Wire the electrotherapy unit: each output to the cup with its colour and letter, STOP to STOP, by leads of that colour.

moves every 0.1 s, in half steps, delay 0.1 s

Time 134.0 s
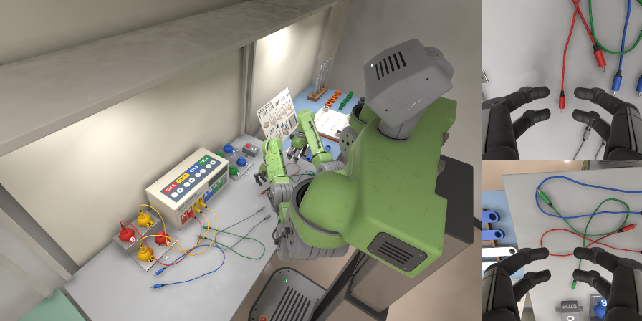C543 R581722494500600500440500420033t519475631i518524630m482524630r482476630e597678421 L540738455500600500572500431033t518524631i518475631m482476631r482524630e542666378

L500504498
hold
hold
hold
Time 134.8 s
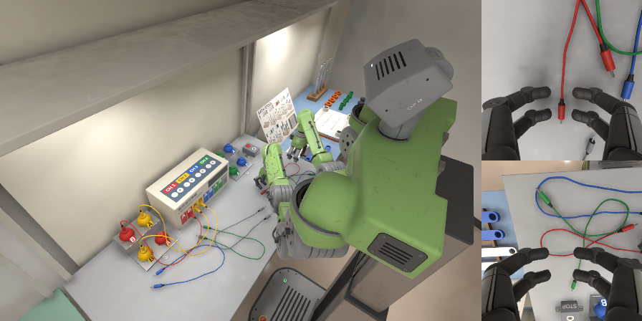C543 R581722494500600500440500420033t519475631i518524630m482524630r482476630e597678421 L540746455500600500572500431024t518519631i518479631m482480631r482521630e543668379

L500514498t500498500i500505500m500505500r500495500
L500506496i500505500m500505500r500495500
Lt500498500i500505500m500505500r500496500
Lt500497500i500505500m500505500r500496500
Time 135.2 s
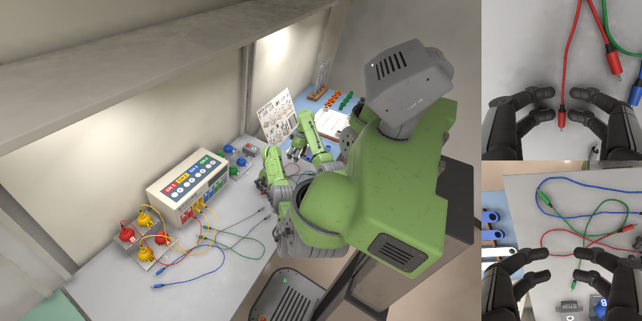C543 R581722494500600500440500420033t519475631i518524630m482524630r482476630e597678421 L540748456500600501572501431016t518517630i518485630m482485630r482516630e543668380

Li500505501m500504501r500496501
Lt500497501i500504501m500504501r500496501
Lt500497501i500504501m500500501r500501501
L501506494500502498500t500496500i500505500m500499500
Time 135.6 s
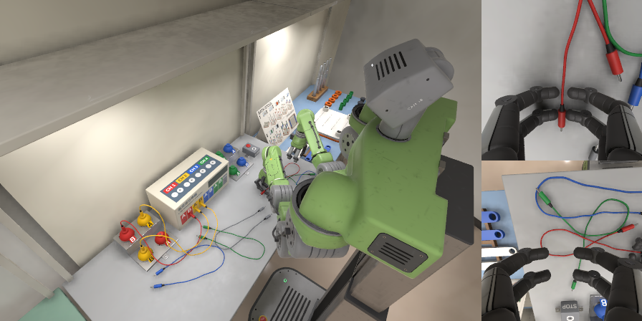C543 R581722494500600500440500420033t519475631i518524630m482524630r482476630e597678421 L540747456500600501572501431008t518514631i518490631m482488631r482513631e543668380

Lt500496500i500505500
Lt500496500i500505500
Lt500496500i500505500
Lt500496500i500505500
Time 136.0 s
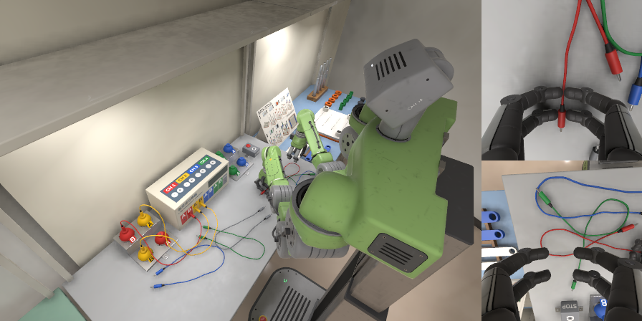C543 R581722494500600500440500420033t519475631i518524630m482524630r482476630e597678421 L540748456500600501572500430000t518509630i518494631m482488630r482514630e542668380

Lt500496500i500505500
Lt500500499i500501499m500501500r500499500
Lt500492494i500513491m500513493r500487493
Lt500485489i500523482m500523485r500477485
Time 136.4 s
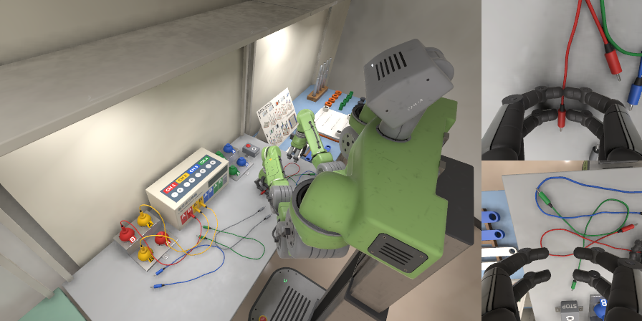C543 R581722494500600500440500420033t519475631i518524630m482524630r482476630e597678421 L540748456501600501572500430000t518509630i518495630m482489630r482513630e542669380

Lt500480485i500529475m500528478r500472478
L499500494
L499484492r500473480
L497460490498502500500m500526480
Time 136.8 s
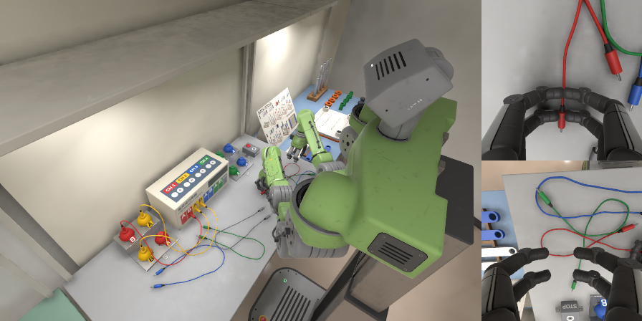C543 R581722494500600500440500420033t519475631i518524630m482524630r482476630e597678421 L540747455501600500572500430000t519507629i518496630m482491628r482511628e542669379

L484442482500510496500e492496481
L470438463499520492500
L451450443501530490500
L435464429502534486500
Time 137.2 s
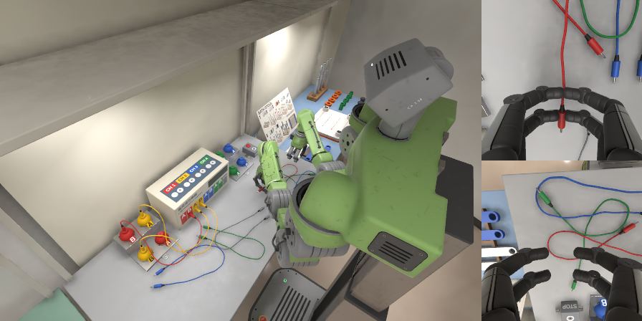C543 R581722494500600500440499420033t519475631i518524630m482524630r482476630e597678421 L536736450504600501564498423000t519507630i518496630m482491628r482511628e540668374

L419480413504542483500
L408488404510550481500
L406492398516554482500
L405494396522556483500
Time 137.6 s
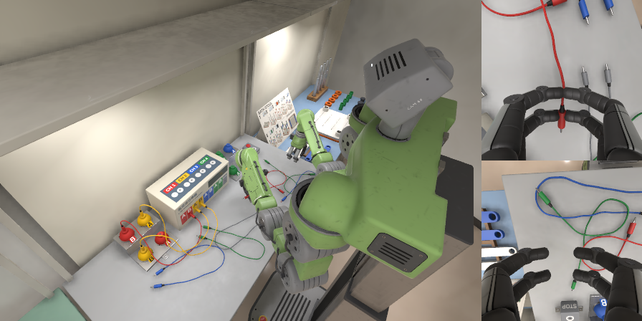C543 R581722494500600500440499420033t519475631i518524630m482524630r482476630e597678421 L518732432517598504535497407000t519507630i518496630m482491628r482511628e533672358

L408496398529556487500t500481485e478528428
Re500502502 L410498402531552490500e483528438
L411498406534548496500
L411498408536544502500m500527480
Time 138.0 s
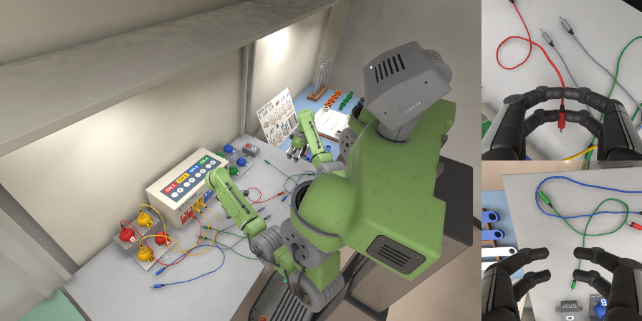C543 R581722494500600500440500420033t519475631i518524630m482524630r482476630e597678421 L496731409530594518493521403000t519507630i518496630m482491628r482511628e528679339

L413504407537540508500
L413508409536534512500
L418516421532530514500
L424524436526528515500
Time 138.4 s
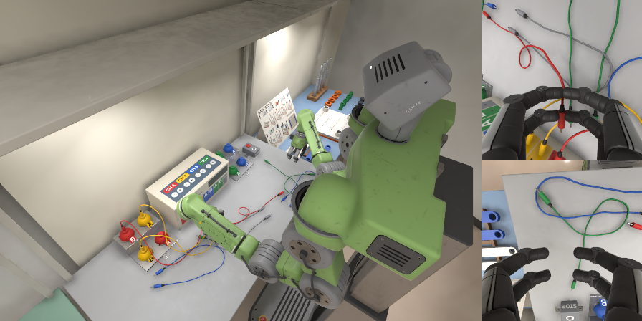C543 R581722494500600500440500420033t519475631i518524630m482524630r482476630e597678421 L478732391530589535466544417000t519507630i518496630m482491629r482511628e526683331

L425524475520524514500
L425516513513520511500
L439508527507514507500
L461502525
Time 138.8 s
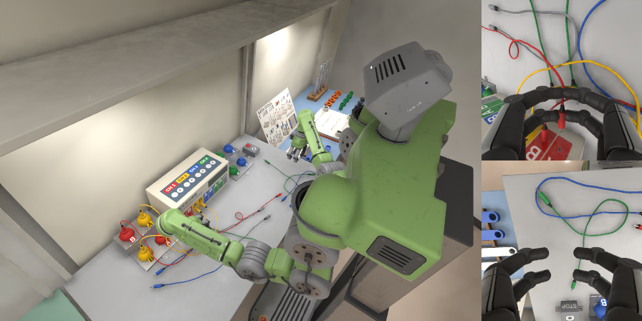C543 R581722494500600500440500420033t519475631i518524630m482524630r482476630e597678421 L463736390530586540451550429000t519507630i518496630m482491629r482511629e514684334

L480498516
L489496509
hold
hold
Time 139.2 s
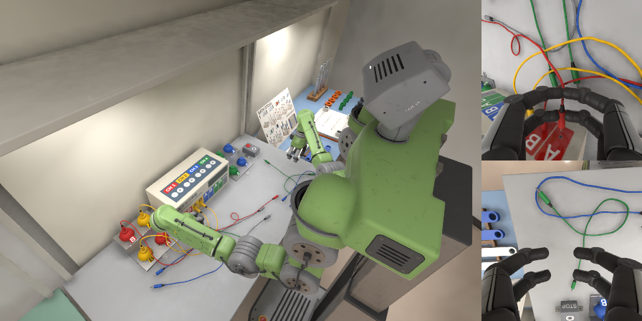C543 R581722494500600500440500420033t519475631i518524630m482524630r482476630e597678421 L459736393530587540451550429000t519507630i518496630m482491629r482511629e511683336

hold
hold
hold
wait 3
L502500500
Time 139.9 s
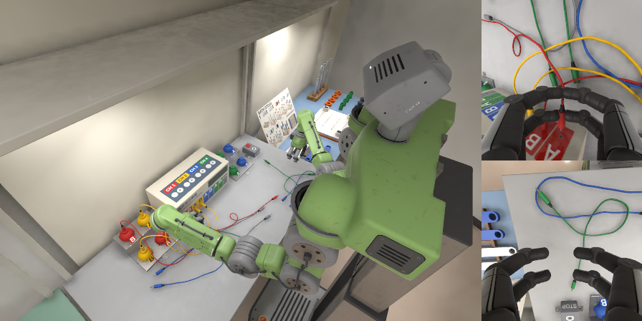C543 R581722494500600500440500420033t519475631i518524630m482524630r482476630e597678421 L459736393530587540451550429000t519507630i518496630m482491629r482511629e511683336

hold
hold
hold
L493498505
L485498512502500500500
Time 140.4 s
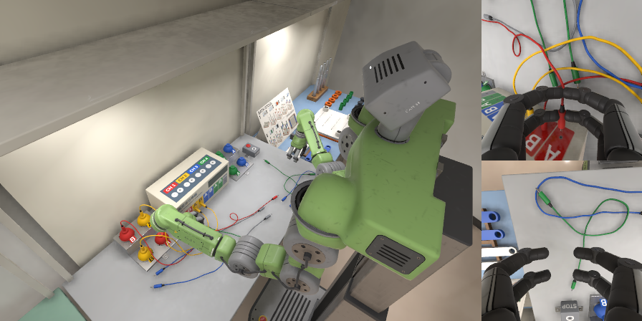C543 R581722494500600500440500420033t519475631i518524630m482524630r482476630e597678421 L459736393530587540451550429000t519507630i518496630m482491629r482511629e510683336

L482498514
L485500512
L485498510
L483498510
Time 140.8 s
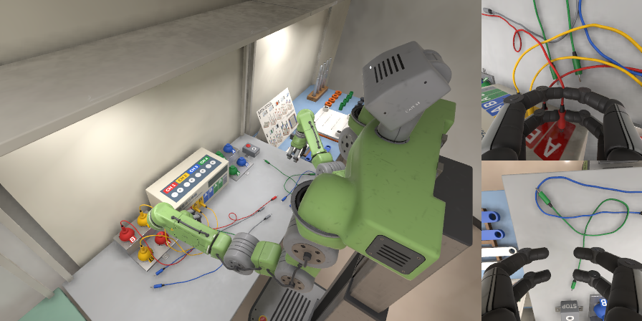C543 R581722494500600500440500420033t519475631i518524630m482524630r482476630e597678421 L456736396530586541451550429000t519507630i518496630m482491629r482511629e506682338

L485498510
L489498507
L491498505
hold
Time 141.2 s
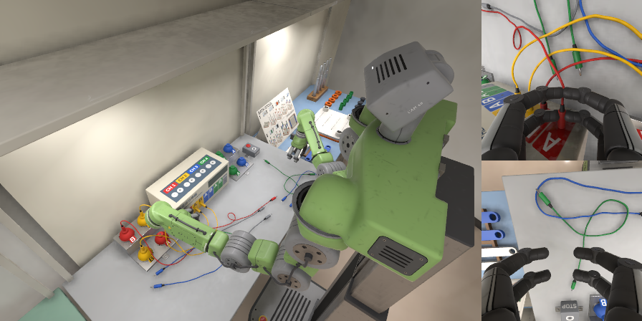C543 R581722493500600500440500420033t519475631i518524630m482524630r482476630e597678421 L454737397530586541451550429000t519507630i518496630m482491628r482511628e505681339

hold
L498498500
L504496498
L504498498
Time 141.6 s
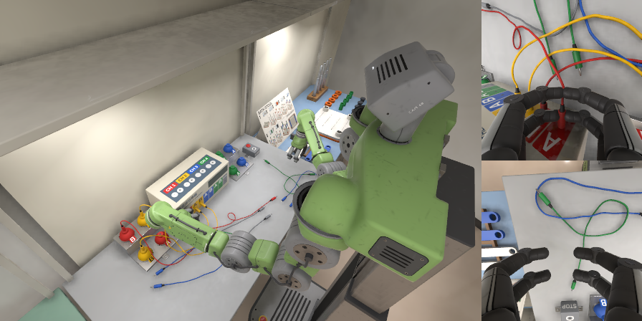C543 R581722493500600500440500420033t519475631i518524630m482524630r482476630e597678421 L454737397529586541451550429000t519507630i518496630m482491628r482511629e506681339

L504498498
hold
hold
L500498500t500482486m500526480
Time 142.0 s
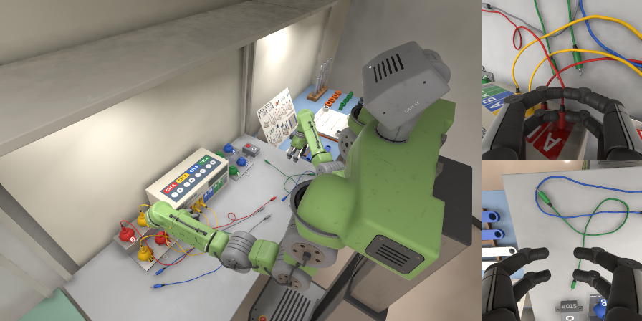C543 R580722494500600500440500420033t519475631i518524630m482524630r482476630e597678421 L454736397530586541451550429000t519507630i518496630m482491629r482511629e506681339

L498498500t500489491i500518485m500518488r500481488
L500498500502500500500t500504498i500497496m500500497r500498497
Lt500516501i500481501m500487502r500512502
L500498498t500518502i500478501m500484502r500514502
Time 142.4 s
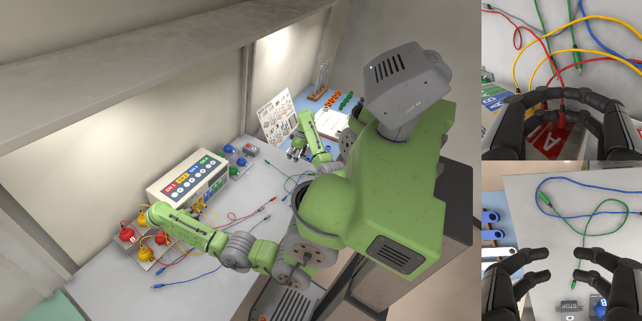C543 R581722493500600500440500420033t519475631i518524630m482524630r482476630e597678421 L454736397530586541451551429000t519508629i518495630m482490629r482512629e505681339

L502494496t500516502i500480502m500483502r500515502
L502482486t500506500i500491501m500492501r500507501
L506466479t500501500i500498500m500498500r500502500
L528450479498508504500t500498500r500499500
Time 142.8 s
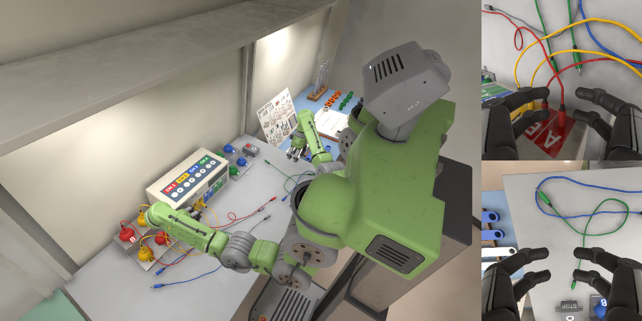C543 R581722494500600500440500420033t519475631i518524630m482524630r482476630e597678421 L454734396530586541451551429035t519526630i518474630m482474631r482526631e506680337

L554446484497516506500
L573462502497526508500m500501500r500499500
L585482522497536510500
L597498541496548515500
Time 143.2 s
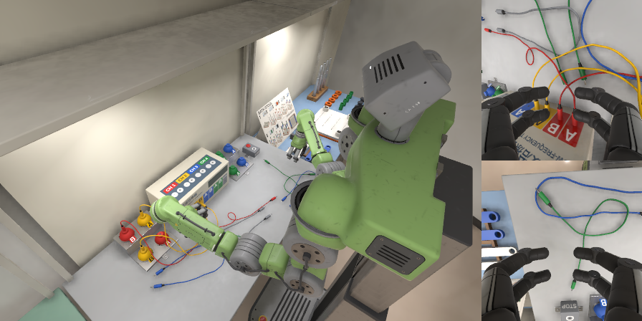C543 R581722493500600500440500420033t519475631i518524630m482524630r482476630e597678421 L466725394530589536438546436033t519524631i518475630m482475630r482525631e516679336

L607508552496560519500
L609510556496568521500
L607510554497570523500
L605508554499572522500
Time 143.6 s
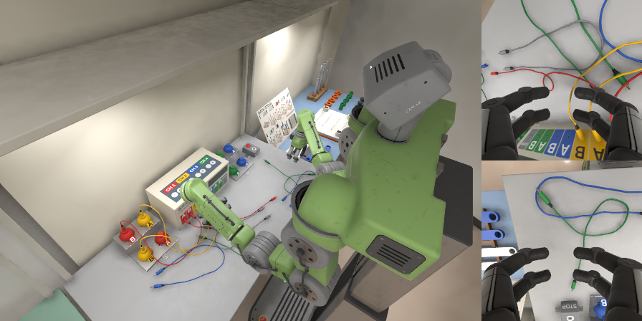C543 R581722494500600500440500420033t519475631i518524630m482524630r482476630e597678421 L485726404529593522414535464033t519524631i518475630m482475630r482525631e524681339

L605508554498572520500
L601508555500572520500
L601508557502570520500
L604506560502570520500
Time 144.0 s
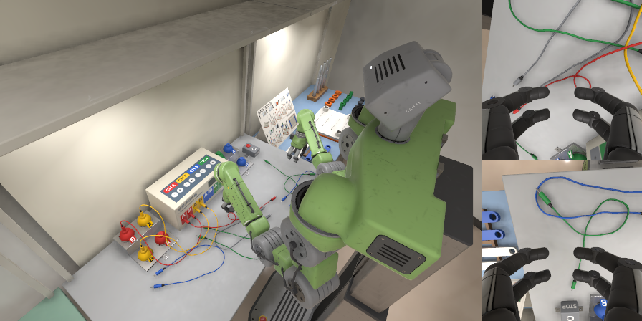C543 R581722494500600500440500420033t519475631i518524630m482524630r482476630e597678421 L510729417518598505404517521033t519524631i518475630m482475630r482525631e533684347

L606506562502568520500
L601510559502562516500
L591514552501552512500
L578522543503542510500
